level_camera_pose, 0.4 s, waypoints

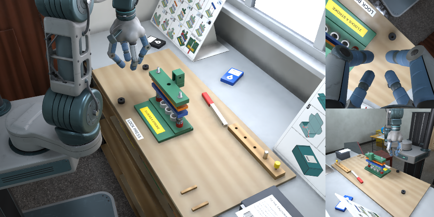R -117 633 965, 0 100 0, -39 0 92, 35, tips 0 -27 157, 27 0 157, 0 27 157, -27 0 157. Base. Camera 826, -1 66 75, 100 2 0
R471658491500600500461500592035t500500500i500500500m500500500r500500500 B500500500

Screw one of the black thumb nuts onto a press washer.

R463664492500600500440500580037i501500500m500501500r499500500
